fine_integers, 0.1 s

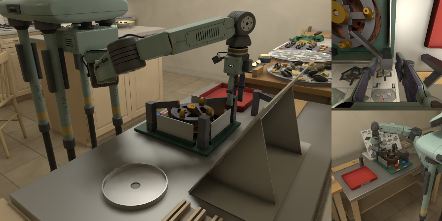R 740 151 117, 0 -1 -100, -6 100 -1, 44. Base. Camera 1114 -643 445, -60 70 -40, 76 64 -2
74013,15085,11712,-868,31393,-91,4371,0,0,0

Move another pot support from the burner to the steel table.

74006,15044,11173,-864,31391,-73,4372,-10,-14,0
